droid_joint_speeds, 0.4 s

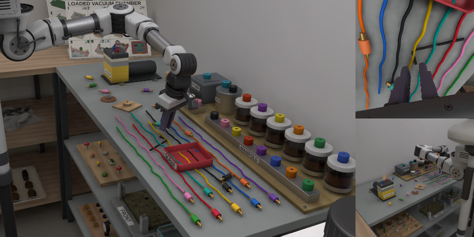R joints 1 99 100 95 76 93 -23, 586 -344 49, -8 24 -97, -94 -33 0, 16. Torso joints 650. Base. Camera -174 -1436 680, 54 73 -41, 82 -58 5

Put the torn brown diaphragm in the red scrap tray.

[-0.47, 0.08, -0.23, 0.55, 0.19, -0.39, -0.11, 0.67, 0.000, 0.000, 0.000, 0.000]
